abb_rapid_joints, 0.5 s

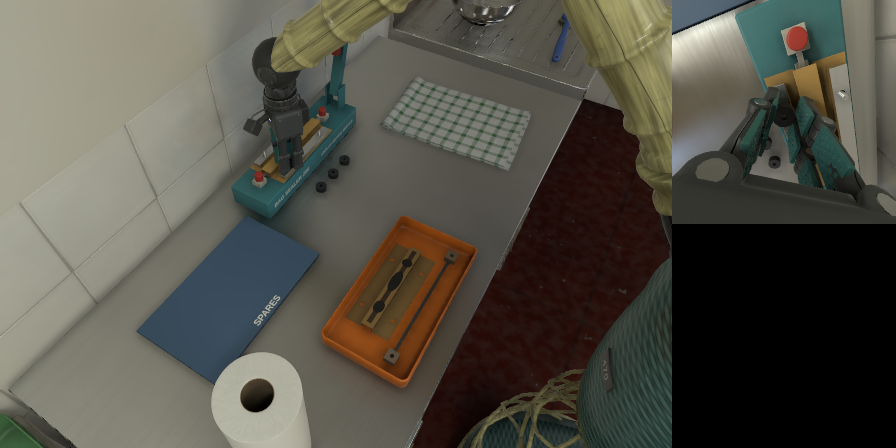R joints 141 8 -7 92 -2 -48 134, 798 -357 93, -1 0 -100, 60 -80 0, 21. Torso joints 607. Base. Camera 520 365 832, 15 -60 -78, -97 -23 -1
MoveAbsJ [140.7,7.7,-7.1,92.3,-2.1,-48.2,134.3], vmax, fine, tool0;
g_MoveTo 21.5;
Set_torso [606.6];
Set_base [0.0,0.0,0.0];

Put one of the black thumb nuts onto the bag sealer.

MoveAbsJ [141.2,14.8,0.3,92.5,-15.7,-49.1,106.8], vmax, fine, tool0;
g_MoveTo 32.6;
Set_torso [607.5];
